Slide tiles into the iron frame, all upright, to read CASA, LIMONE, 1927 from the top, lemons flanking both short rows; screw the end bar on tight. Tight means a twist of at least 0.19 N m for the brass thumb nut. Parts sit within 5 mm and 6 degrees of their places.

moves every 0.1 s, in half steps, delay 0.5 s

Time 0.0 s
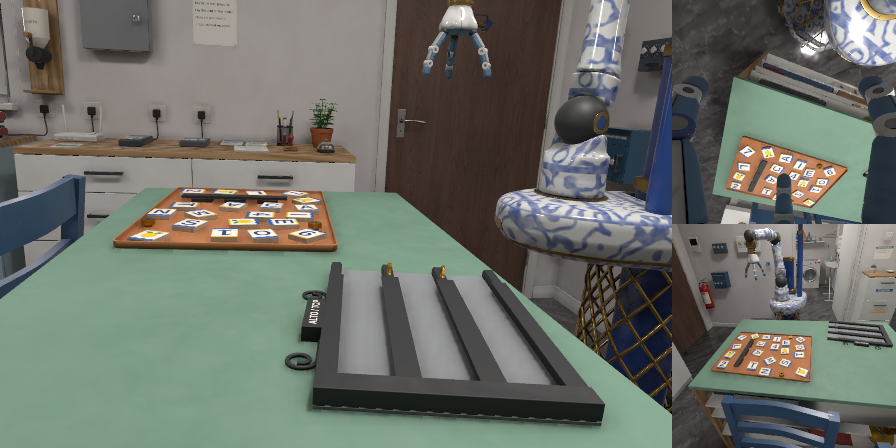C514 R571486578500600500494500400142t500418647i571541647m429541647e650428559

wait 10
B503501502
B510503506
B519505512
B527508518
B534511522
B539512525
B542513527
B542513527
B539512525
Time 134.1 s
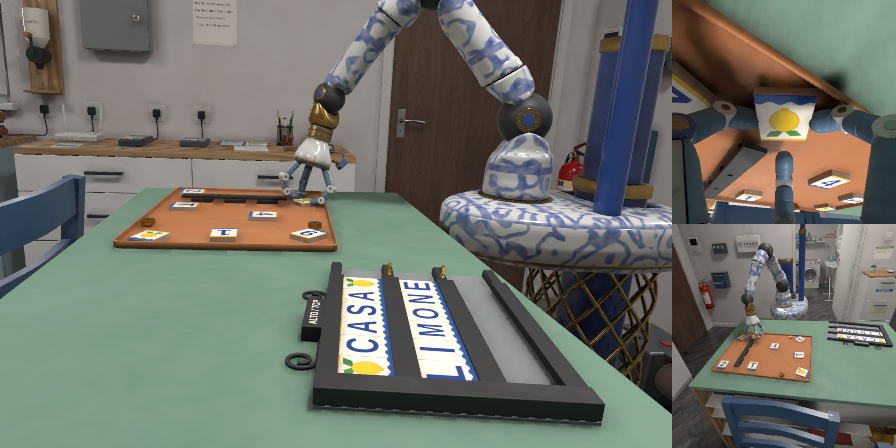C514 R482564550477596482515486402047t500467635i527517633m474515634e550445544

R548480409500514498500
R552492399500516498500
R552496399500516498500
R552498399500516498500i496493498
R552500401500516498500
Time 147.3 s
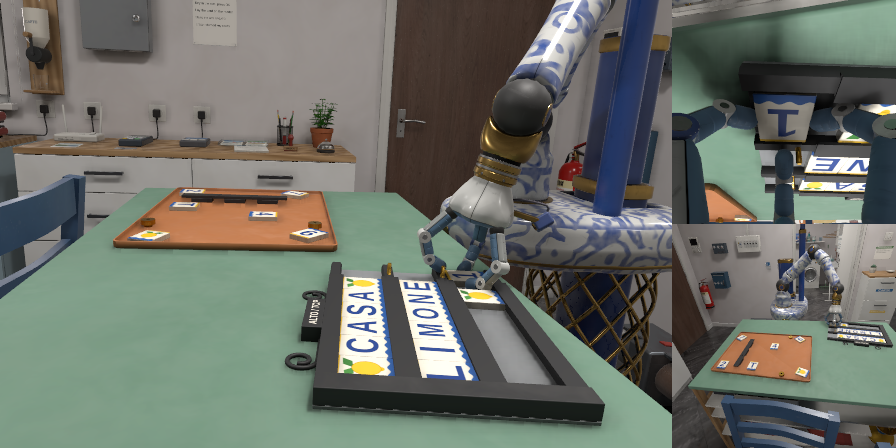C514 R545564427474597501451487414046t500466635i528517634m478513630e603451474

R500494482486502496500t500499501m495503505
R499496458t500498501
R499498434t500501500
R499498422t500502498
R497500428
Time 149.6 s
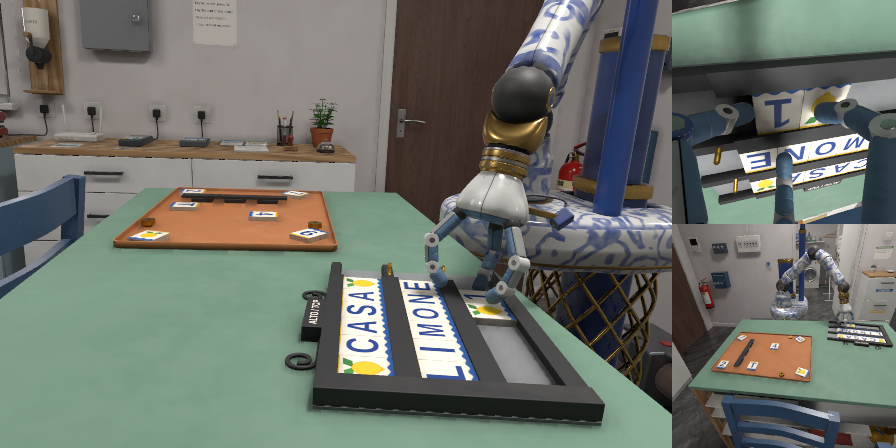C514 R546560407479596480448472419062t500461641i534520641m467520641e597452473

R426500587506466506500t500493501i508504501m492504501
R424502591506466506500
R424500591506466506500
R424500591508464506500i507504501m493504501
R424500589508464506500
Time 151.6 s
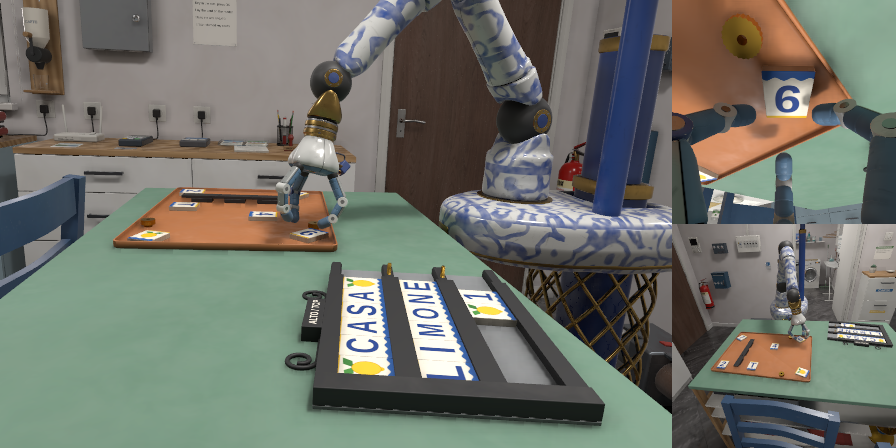C514 R487557475482596477540485410058t500463639i532518639m468518638e555444513

R502516500t500505494i496498494m504498494
R502510498i496498495m504498495
R500510498i496497497m504498497
R498510498t500500503i498498501m501499501
Rt500501504i496497500m504498500
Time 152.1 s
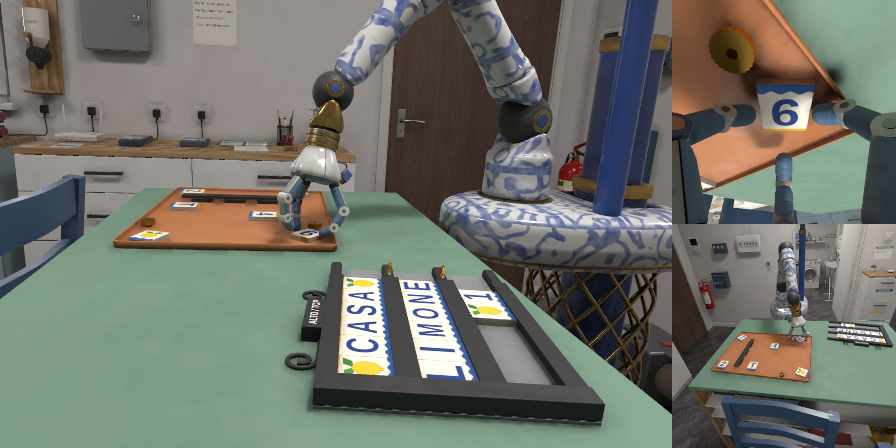C514 R487562475482596477539485409058t500463639i532518639m468518638e553445512

R498506498t500501503
R498500498t500503499i494496498m504498497
R500488496500502502500t500504496i493495497m504498497
R516466482500510502500i494495497
R539450467502518500500
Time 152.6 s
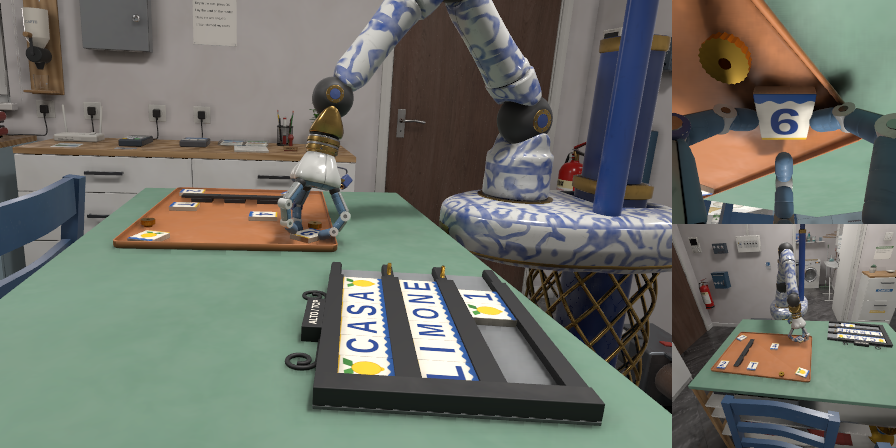C514 R488564475483596477539485409049t500467633i528517633m473516633e552446512

R563460449504528498500
R579480435504536496500
R585492428502540498500i496494498
R587498426502542498500
R587500428502542500500
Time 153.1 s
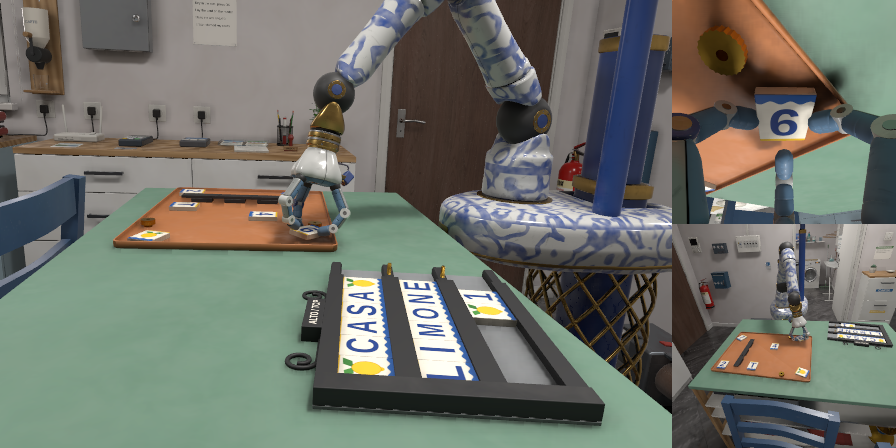C514 R489560473482596477536485408044t500467634i526518633m478513631e555444511

R585500428502540500500
R587500428502540500500e583514441
R587500428500540502500i497493497e587520444
R589500426500540504500
R583500429500540504500
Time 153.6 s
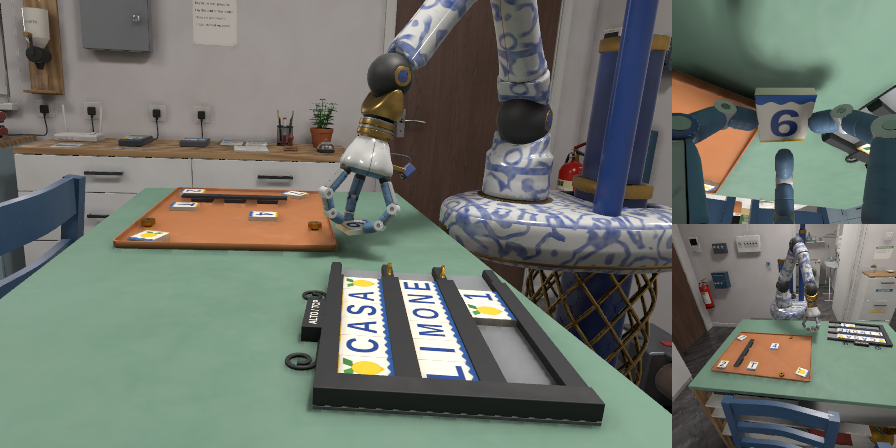C514 R510555456478596486503486401043t500467634i526517633m479513631e575439498

R567506443500532502500
R549512459500522502500
R526508480498512502500
R508502494498504500500
hold
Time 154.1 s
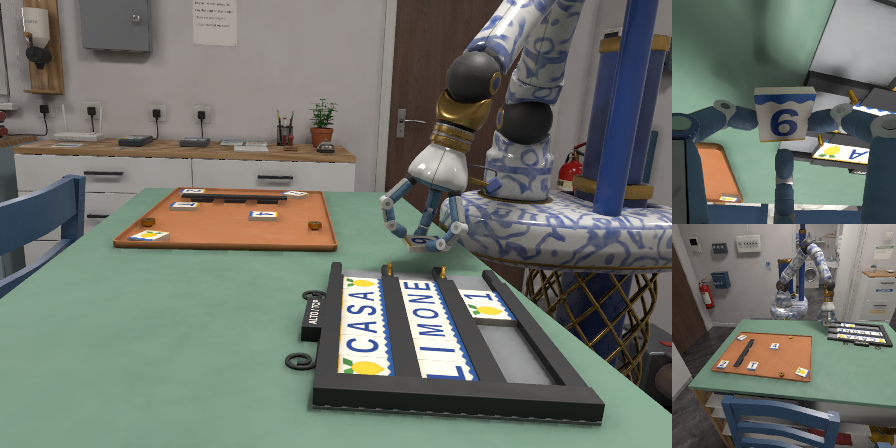C514 R534555437472596496466486407044t500467634i527517634m479513631e598444483

hold
R502516502486496496500
R502530504476492494500
R498530504482494496500
R500524502
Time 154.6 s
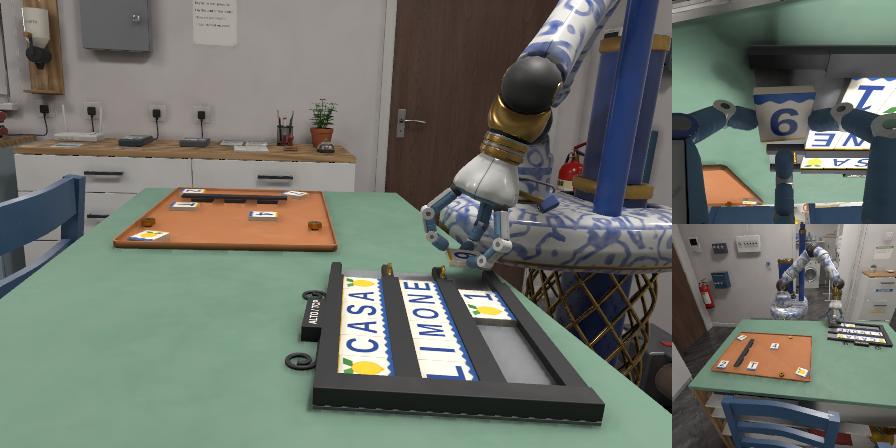C514 R545556427470595501449485415044t500467634i527516634m479513631e607449477

R502518500
R500510500t500503499i497495498
R500502500t500501500i499498499
R500498500t500499501i500500501
R500494500498500500500i501501502m499501500
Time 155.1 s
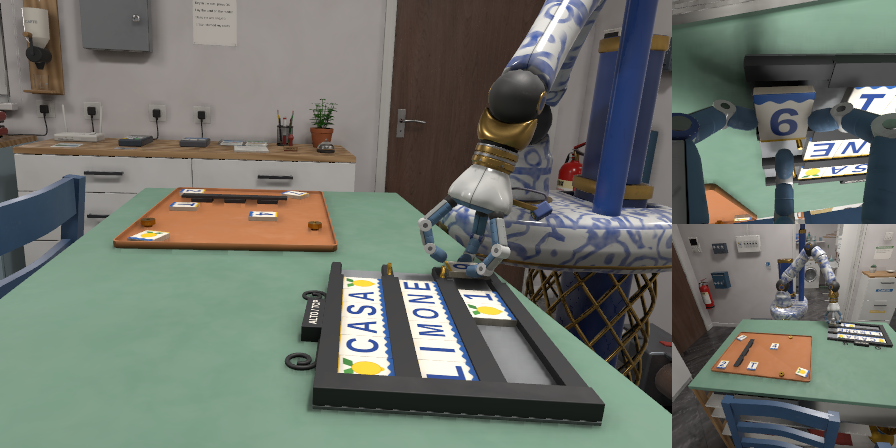C514 R545561427473596489452477415044t500467634i527516633m479513631e603447479

R502490500496502498500t500497503i502501503m498501500
R502488502492502496500t500496504i503502504m497502500
R500490502490502496500t500495506i505503507m493504506
R500492502490502494500t500497504i504502504m490505509
R500494498492502494500t500498503m491505509
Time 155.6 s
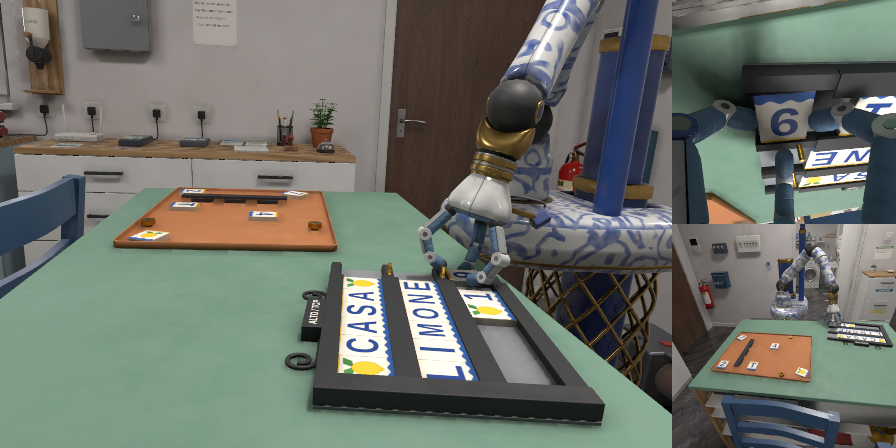C514 R546564427474596489452477415044t500467634i528517634m479513631e602447478

R498496482t500500501
R499498458498500498500t500499501
R499498434t500501499
R497498422t500502498
R497498428
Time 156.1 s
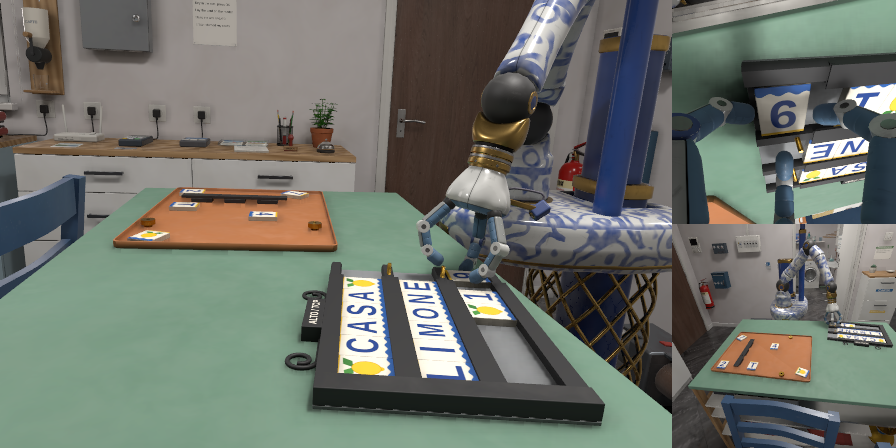C514 R546561427477596482450473418057t500461640i533520641m472516635e599444482

R499500444t500501499
R501500468
Rt500499501
hold
hold
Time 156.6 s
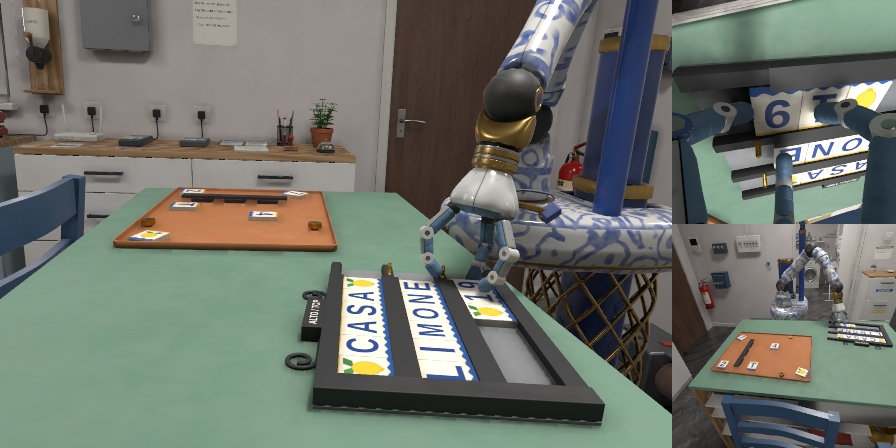C514 R546560414479596481448472419062t500461640i533520641m467519641e598449476

R500484500t500501501i500499500
R496468504t500505499i495496499m505497499e512488510
R484460520498506500500t500507498i493495498m507496498e508482518
R467462539498514500500t500506498i492496498m508495498e495474528
R447476565498522500500t500499500i500501500m500500499
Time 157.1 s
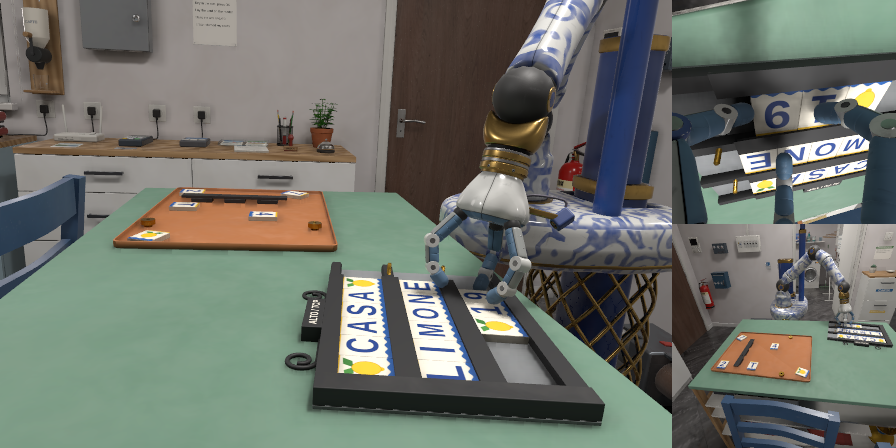C514 R546560407479596481449472419062t500461640i533520641m467519641e598453472

R430490585496528500500t500503499i495498498m505497498
R428498589494530498500t500508496i489494494m510494494
R426498591496532498500t500497499i505502499m495503500
R426498591496532500500i508504501
R426498591494530500500
